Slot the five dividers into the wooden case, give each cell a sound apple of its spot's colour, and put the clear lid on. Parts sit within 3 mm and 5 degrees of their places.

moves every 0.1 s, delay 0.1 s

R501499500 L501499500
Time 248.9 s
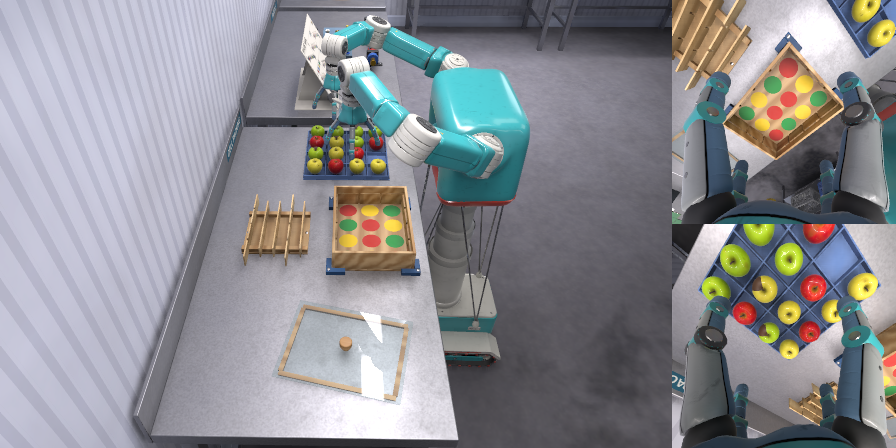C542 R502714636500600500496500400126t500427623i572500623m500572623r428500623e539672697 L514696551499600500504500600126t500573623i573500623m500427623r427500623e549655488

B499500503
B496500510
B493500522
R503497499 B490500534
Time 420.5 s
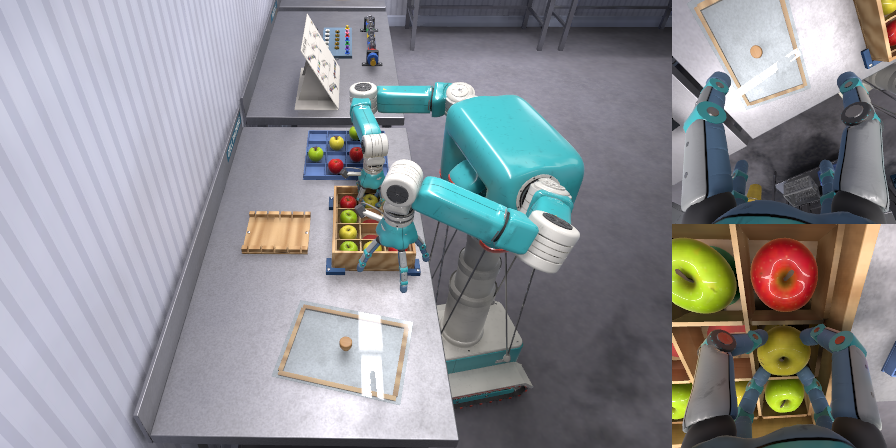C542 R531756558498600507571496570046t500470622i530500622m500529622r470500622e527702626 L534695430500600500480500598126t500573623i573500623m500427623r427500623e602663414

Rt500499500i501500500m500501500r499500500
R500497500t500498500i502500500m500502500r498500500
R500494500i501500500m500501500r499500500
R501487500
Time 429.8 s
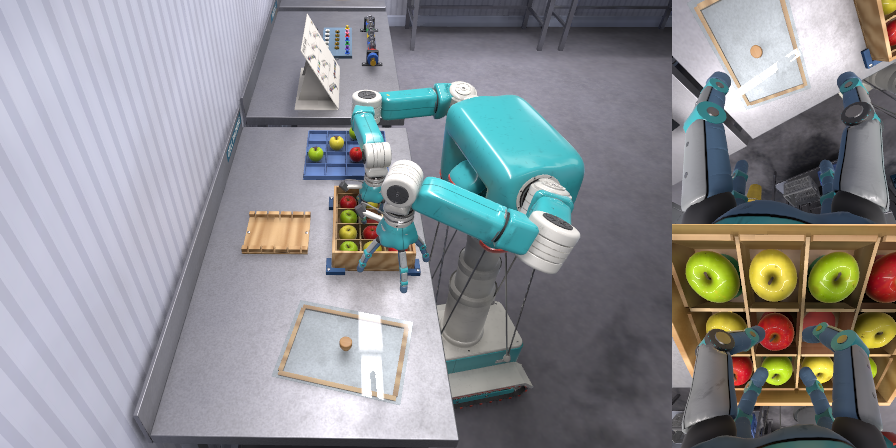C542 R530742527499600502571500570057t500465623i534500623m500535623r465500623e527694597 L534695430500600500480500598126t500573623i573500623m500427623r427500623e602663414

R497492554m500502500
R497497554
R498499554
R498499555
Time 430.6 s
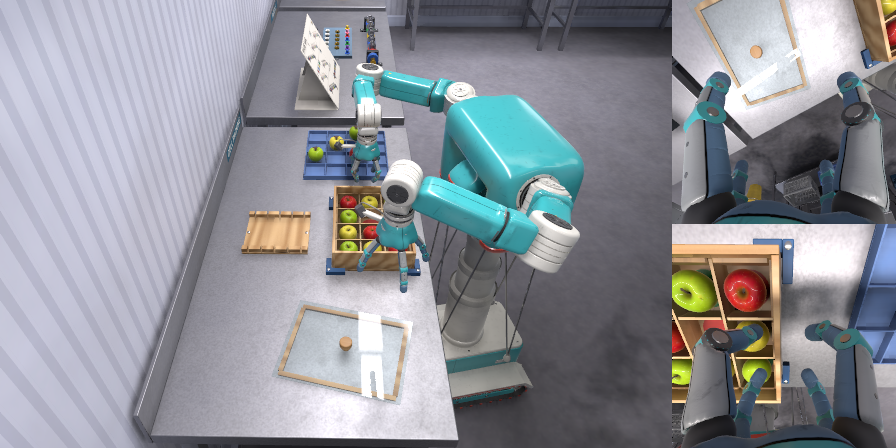C542 R526740577499600501571500570061t500463623i537500623m500537623r463500623e534692649 L534695430500600500480500598126t500573623i573500623m500427623r427500623e602663414

R497499554499500500500
R497499554
R497498554
R497498554
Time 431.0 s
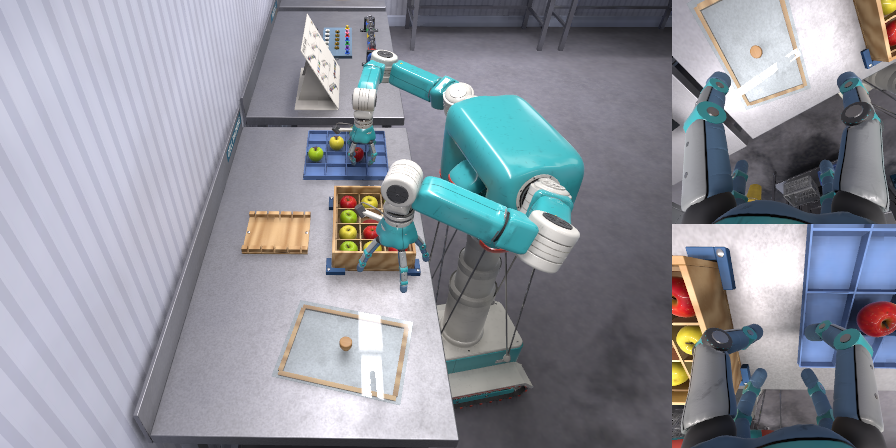C542 R524740601500600500571500570061t500463623i537500623m500537623r463500623e549689669 L534695430500600500480500598126t500573623i573500623m500427623r427500623e602663414

R497499555
R497501554
R497505553
R498513543
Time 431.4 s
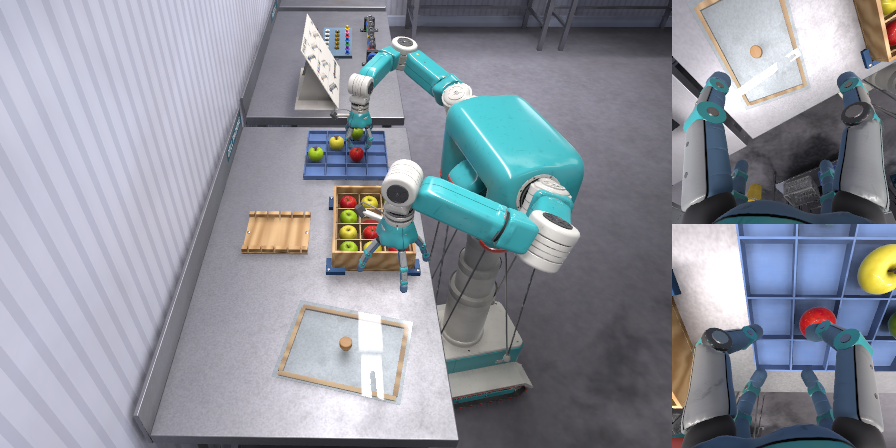C542 R523741625500600500571500570061t500463623i537500623m500537623r463500623e567683682 L534695430500600500480500598126t500573623i573500623m500427623r427500623e602663414

R499523527
R499522512
R499511504
hold
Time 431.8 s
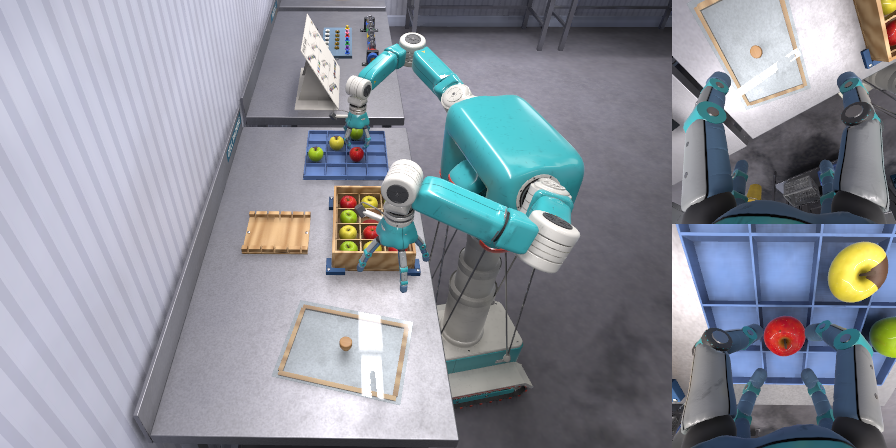C542 R522749632500600500571500570061t500463623i537500623m500537623r463500623e572683684 L534695430500600500480500598126t500573623i573500623m500427623r427500623e602663414

hold
R501507500
R501516500501500500500
R501519500
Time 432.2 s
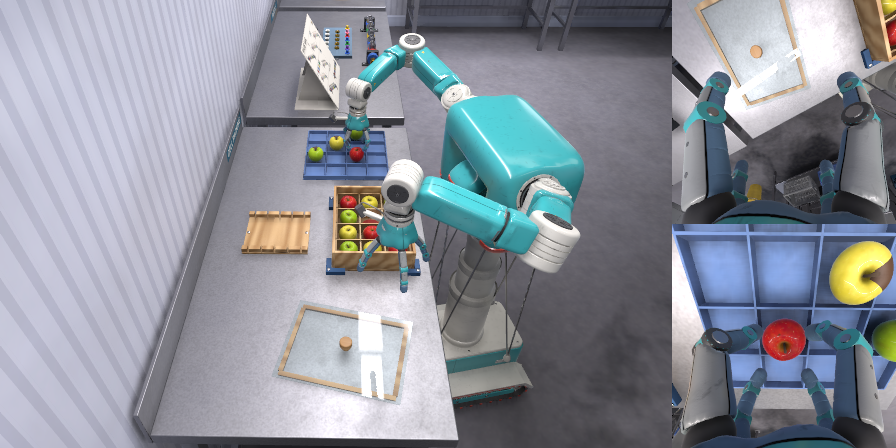C542 R522752632500600500571500570061t500463623i537500623m500537623r463500623e571684684 L534695430500600500480500598126t500573623i573500623m500427623r427500623e602663414

R501516500
R501510500
R501504500
hold
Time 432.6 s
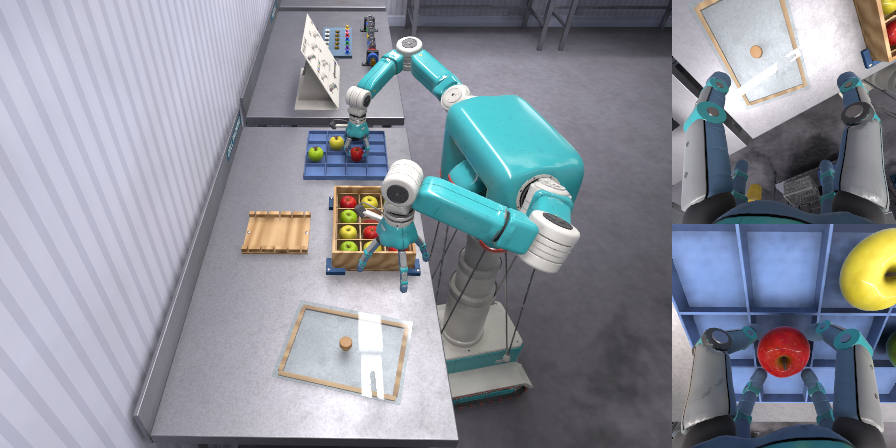C542 R522758632500600501571499570061t500463623i537500623m500537623r463500623e570687684 L534695430500600500480500598126t500573623i573500623m500427623r427500623e602663414

hold
Rt500504500i496500500m500496500r504500500
Rt500508500i492500500m500492500r508500500
Rt500505499i494500499m500493499r507500499
Rt500510497i486500496m500485496r515500496
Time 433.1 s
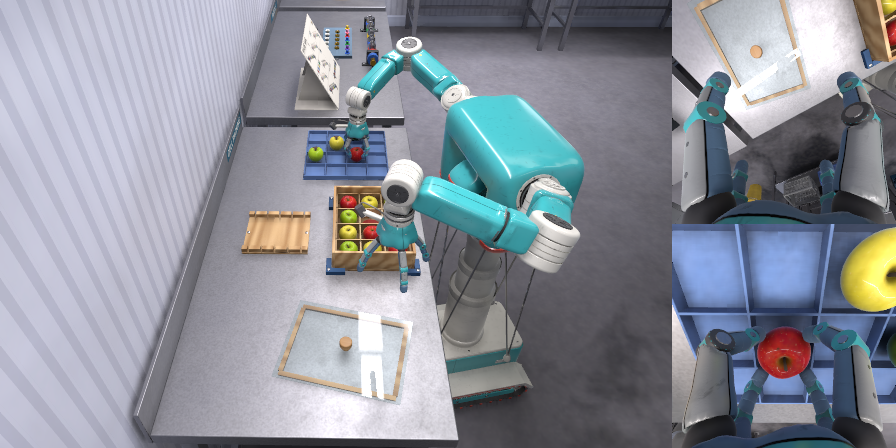C542 R522758632500600501571499570052t500468623i533500623m500533623r467500623e570687684 L534695430500600500480500598126t500573623i573500623m500427623r427500623e602663414

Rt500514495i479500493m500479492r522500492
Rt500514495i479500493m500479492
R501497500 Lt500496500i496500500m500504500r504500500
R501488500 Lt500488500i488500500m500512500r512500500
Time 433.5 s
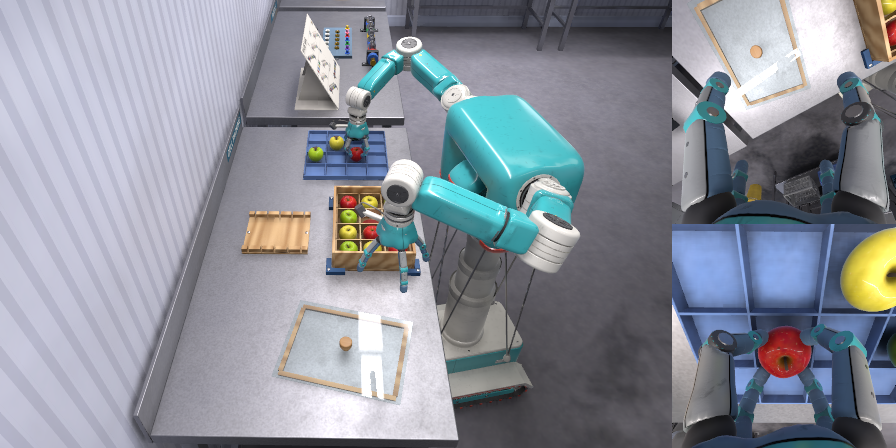C542 R522758632500600501571499570047t500470622i531500622m500531622r469500623e570687684 L534695430500600500480500598126t500573623i573500623m500427623r427500623e602663414

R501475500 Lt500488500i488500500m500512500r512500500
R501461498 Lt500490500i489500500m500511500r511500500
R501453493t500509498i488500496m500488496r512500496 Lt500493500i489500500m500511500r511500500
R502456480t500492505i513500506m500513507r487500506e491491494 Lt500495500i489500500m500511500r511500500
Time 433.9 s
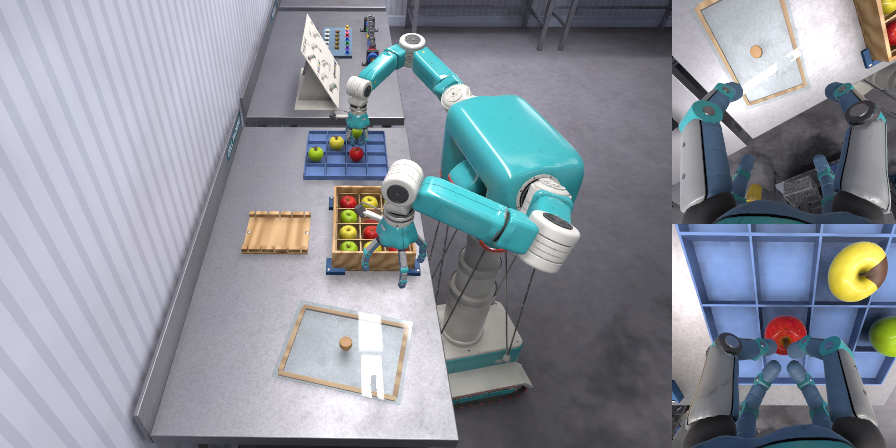C542 R523743631500600501571499570015t500483618i512500616m500511615r489500616e571683684 L534695430500600500480500598103t500558624i558500624m500442624r442500624e602663414

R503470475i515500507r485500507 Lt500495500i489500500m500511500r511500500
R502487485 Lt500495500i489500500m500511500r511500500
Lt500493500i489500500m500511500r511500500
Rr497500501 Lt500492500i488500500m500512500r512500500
